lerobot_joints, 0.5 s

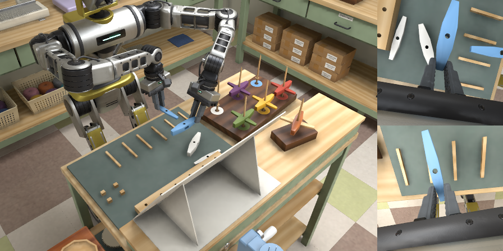R joints 100 6 -99 110 -90 79 95, 325 52 109, 12 2 -99, 16 -99 0, 15. L joints 89 46 -94 101 -78 65 -34, 461 113 104, 4 -42 -91, -100 -8 -1, 16. Torso joints 385. Base. Camera 1229 -530 964, -58 46 -67, 62 78 0
{"right_j1.pos": 100.4, "right_j2.pos": 5.9, "right_j3.pos": -99.2, "right_j4.pos": 110.3, "right_j5.pos": -90.1, "right_j6.pos": 79.4, "right_j7.pos": 95.3, "right_grip.pos": 14, "left_j1.pos": 89.2, "left_j2.pos": 46.2, "left_j3.pos": -93.7, "left_j4.pos": 101.0, "left_j5.pos": -78.1, "left_j6.pos": 64.6, "left_j7.pos": -34.3, "left_grip.pos": 15, "t1.pos": 384.9, "forward.pos": 0.0, "left.pos": 0.0, "turn_left.pos": 0.0}

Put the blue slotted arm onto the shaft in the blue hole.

{"right_j1.pos": 100.4, "right_j2.pos": 5.8, "right_j3.pos": -99.2, "right_j4.pos": 110.3, "right_j5.pos": -90.1, "right_j6.pos": 79.4, "right_j7.pos": 95.4, "right_grip.pos": 0, "left_j1.pos": 89.9, "left_j2.pos": 51.5, "left_j3.pos": -94.3, "left_j4.pos": 110.0, "left_j5.pos": -81.3, "left_j6.pos": 63.2, "left_j7.pos": -25.6, "left_grip.pos": 0, "t1.pos": 385.0, "forward.pos": 0.0, "left.pos": 0.0, "turn_left.pos": 0.0}
